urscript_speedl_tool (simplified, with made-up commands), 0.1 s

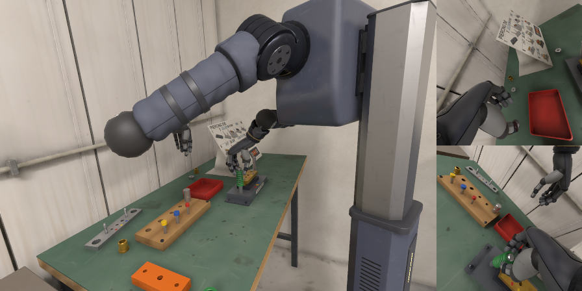R 59 272 755, 0 100 3, -95 -1 30, 20, tips 16 29 124, 21 63 125, 4 65 126, -12 59 122, -28 61 109. L -143 193 828, 0 100 0, -3 0 -100, 35, tips 15 -22 125, 21 -72 125, 4 -72 126, -13 -72 121, -28 -75 109. Base. Camera 1206, -2 21 98, 100 8 0

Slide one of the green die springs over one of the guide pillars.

right: speedl(in_tool([0.005, -0.002, 0.071, 0.00, 0.00, 0.00]), a=5)
right: rq_move(241)
right: set_thumb([0.000, 0.000, 0.000])
right: set_index([0.000, 0.000, 0.000])
right: set_middle([0.000, 0.000, 0.000])
right: set_ring([0.000, 0.000, 0.000])
right: set_little([0.000, 0.000, 0.000])
left: speedl(in_tool([0.000, 0.000, 0.000, 0.00, 0.00, 0.00]), a=5)
left: rq_move(161)
left: set_thumb([0.000, 0.000, 0.000])
left: set_index([0.000, 0.000, 0.000])
left: set_middle([0.000, 0.000, 0.000])
left: set_ring([0.000, 0.000, 0.000])
left: set_little([0.000, 0.000, 0.000])
set_base([0.000, 0.000, 0.00])
